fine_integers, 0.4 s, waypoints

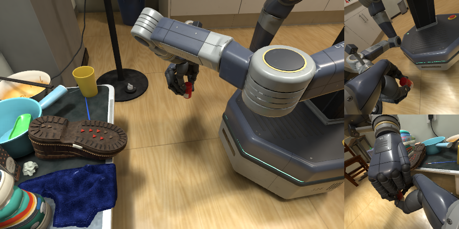R 446 -50 363, -27 79 -54, 94 33 0, 20, tips 17 28 124, 25 64 126, 6 62 125, -10 43 56, -22 42 51. L 444 -44 391, -8 6 -100, 84 55 -4, 11, tips 16 -28 124, 16 -64 125, 7 -45 62, -11 -43 56, -22 -42 51. Camera 603 472 794, -15 -68 -71, -98 18 3
44625,-4997,36255,-12948,-18228,-7082,1975,1730,2806,12431,2464,6372,12554,649,6190,12533,-1010,4292,5597,-2206,4196,5116,44377,-4449,39101,-14475,-26766,-196,1106,1639,-2834,12418,1558,-6412,12496,688,-4468,6234,-1053,-4257,5580,-2211,-4179,5094

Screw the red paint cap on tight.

44634,-4975,36247,-12931,-18233,-7070,514,1987,6231,11014,2085,4420,11770,559,4725,11899,-1019,4315,5572,-2137,4115,5075,44368,-4456,39106,-14470,-26772,-261,1168,1644,-2713,12428,1547,-6531,12504,688,-4471,6226,-1078,-4283,5546,-2172,-4176,5091
